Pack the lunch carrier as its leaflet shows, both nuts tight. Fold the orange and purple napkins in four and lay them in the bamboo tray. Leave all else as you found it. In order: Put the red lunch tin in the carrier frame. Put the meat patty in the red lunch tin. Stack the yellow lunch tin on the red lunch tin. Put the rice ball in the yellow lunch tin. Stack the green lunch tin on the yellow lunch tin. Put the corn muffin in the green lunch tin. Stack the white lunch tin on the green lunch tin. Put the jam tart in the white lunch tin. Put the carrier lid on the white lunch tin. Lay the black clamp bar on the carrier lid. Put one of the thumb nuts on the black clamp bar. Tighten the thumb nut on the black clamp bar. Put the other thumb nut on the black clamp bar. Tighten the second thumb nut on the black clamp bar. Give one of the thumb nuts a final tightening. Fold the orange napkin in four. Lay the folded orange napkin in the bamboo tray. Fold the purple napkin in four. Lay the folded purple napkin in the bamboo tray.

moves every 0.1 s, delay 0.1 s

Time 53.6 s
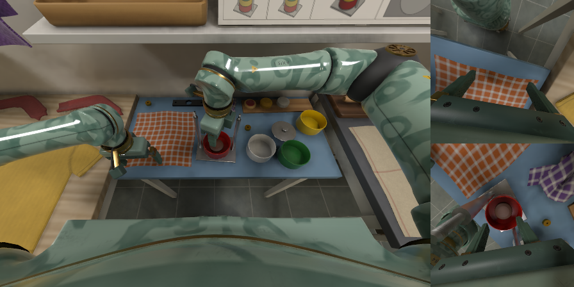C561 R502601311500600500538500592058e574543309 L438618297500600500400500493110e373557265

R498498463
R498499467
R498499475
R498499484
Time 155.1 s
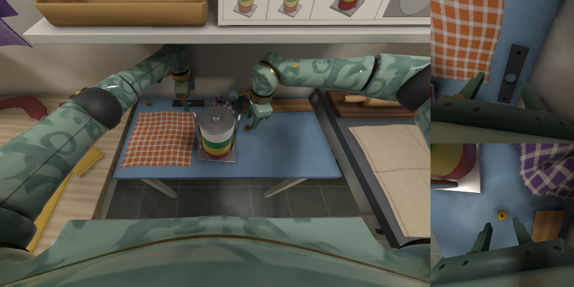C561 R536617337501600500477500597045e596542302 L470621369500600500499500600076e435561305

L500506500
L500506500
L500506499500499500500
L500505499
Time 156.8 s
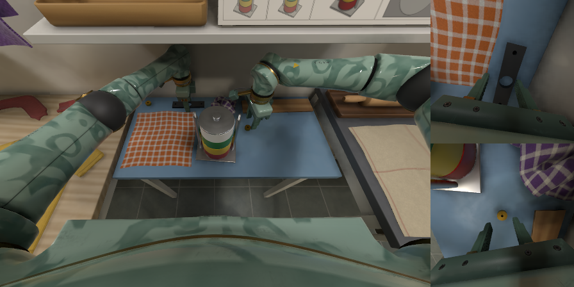C561 R536617337501600500476500597045e596542302 L470626369500600500498500600056e437563305

hold
L499500500500500500493
L500500500
L501499499500500500493
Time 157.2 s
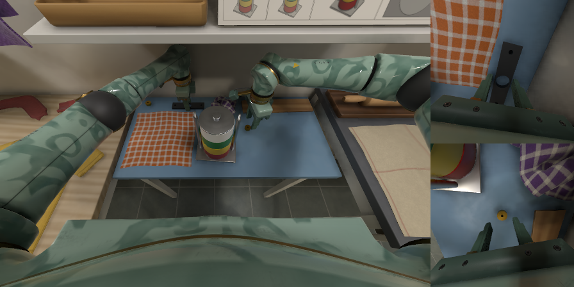C561 R536617337501600500476500597045e596542302 L469626369500600500498500600042e437563305

hold
L499499500500500500493
hold
hold
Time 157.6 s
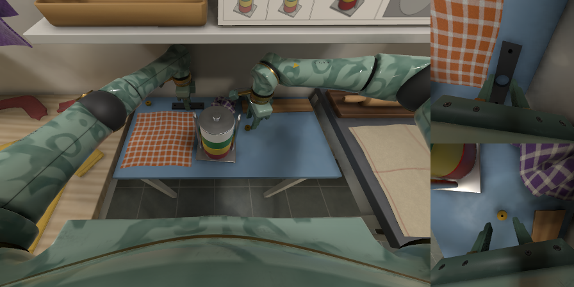C561 R536617337501600500476500597045e596542302 L469626370500600500498500600033e437563305

hold
L500499499500500500493
hold
L500500499
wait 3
L500497499
L499493498
L498490497
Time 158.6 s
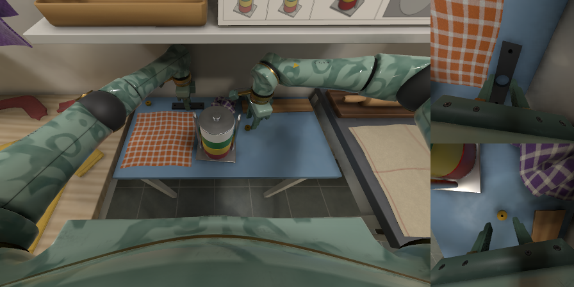C561 R536617337501600500476500597045e596542302 L470626369500600500498500600033e437563305

L497488494500501500500
L494487486
L490488476
L486489467
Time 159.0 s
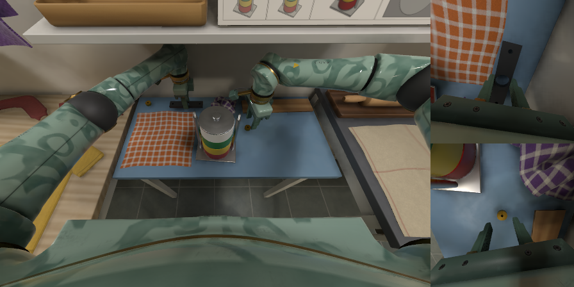C561 R536617337501600500476500597045e596542302 L468621366500600501498499600033e430563304

L484490461
L484491459
L484491458
L486490455
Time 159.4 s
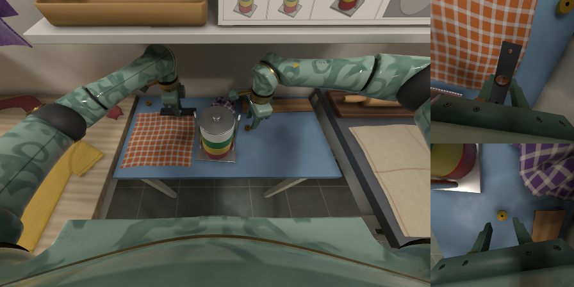C561 R536617337501600500476500597045e596542302 L462616351500600501498499600033e411566297

L487489453
L488490452
L489489452
L489487453499500501500
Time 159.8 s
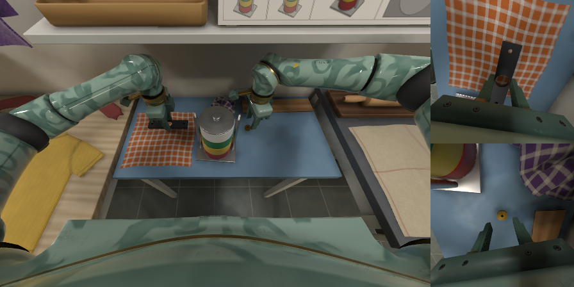C561 R536617337501600500476500597045e596542302 L456612333501600501498499600033e396563289

L491483455
L497472465499501500500
L503461476500502500500
L507456483501503500500e500472509
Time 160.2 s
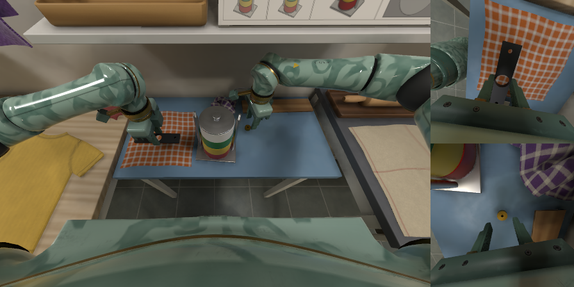C561 R536617337501600500477500597045e596542303 L453603313500600501499499600033e386556284

L509454485501503500500e503470511
L512454486501503500500e507466513
L516457488501503500500e512465515
L526468492501502500500e523473521
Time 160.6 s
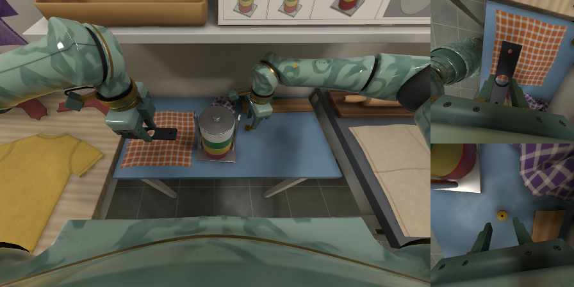C561 R536616337501600500476500597045e596542302 L456586306500600503503497600033e387542288

L536478495502502500500
L541484497503502500500
L542487497503501499500
L538492498502501499500
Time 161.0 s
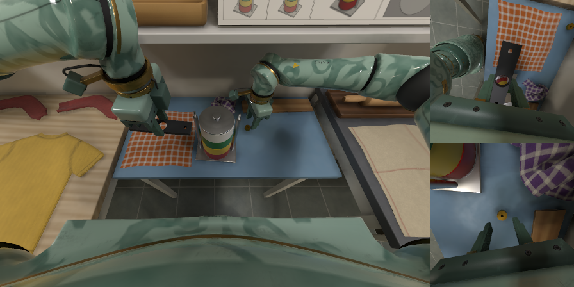C561 R536617337501600500477500597045e596542302 L471572303500600507507493600033e399532298

L534495500
L532498501e531498512
L531500501e530501510
L530500501e530502509
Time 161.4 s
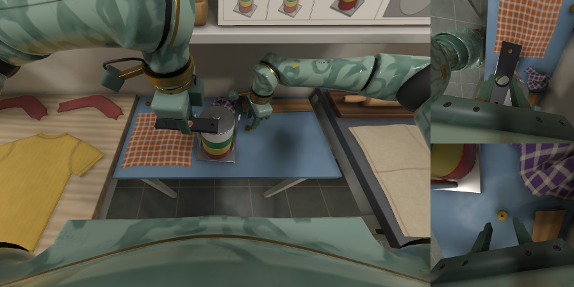C561 R536617337501600500477500597045e596542302 L486570303500600508507492599033e415528305

L529500501
L524500501
L517499500
L508499500
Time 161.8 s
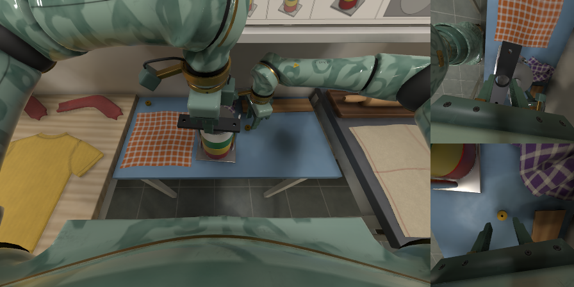C561 R536616337501600500477500597045e596542302 L499570303500600508507492599033e428527308

L502500500
hold
hold
hold
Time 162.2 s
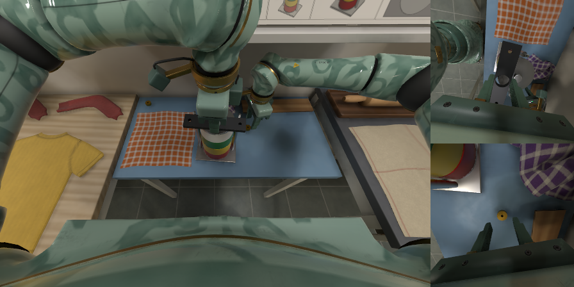C561 R536616337501600500476500597045e596542302 L501571304500600509507491599033e430527309

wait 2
L500499502
L501499505
L502500509
L502500512
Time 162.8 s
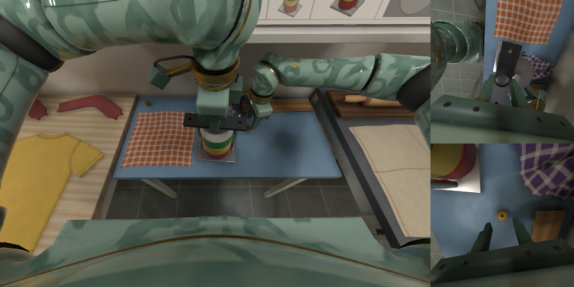C561 R536616337501600500476500597045e596542302 L501570304500600509507491599033e430527309

L502500512500499500500
L502500512
L502500512
L501500511
